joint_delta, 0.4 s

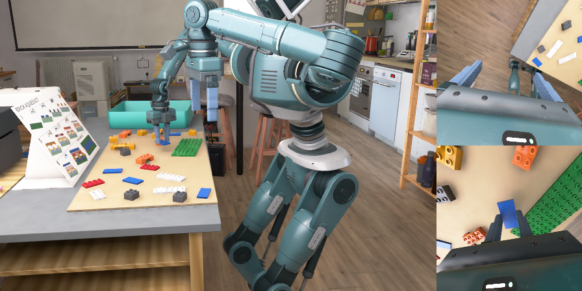R joints -41 125 4 114 -76 42 -80, 369 -385 58, 1 1 -100, -93 -37 -1, 31. L joints 114 60 -91 110 -72 104 -128, 401 272 303, 1 -1 -100, 0 -100 1, 110. Torso joints 385. Base. Camera 671 1127 487, -32 -90 -29, -94 34 -2

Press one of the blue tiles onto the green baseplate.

R629490346573470471662469 L501500500500500501501500 B500500500
